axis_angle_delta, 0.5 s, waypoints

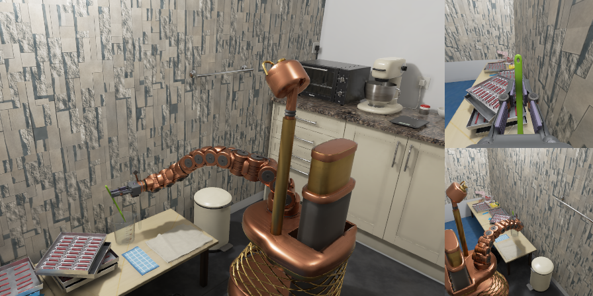R 689 560 302, 18 98 -3, 98 -18 2, 13. Camera -800 1289 1196, 66 -66 -37, -69 -72 5

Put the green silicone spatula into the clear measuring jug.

position: 0.0 0.0 -8.9; rotation: -0.98 0.18 -0.06 4.7; gripper: 0.1
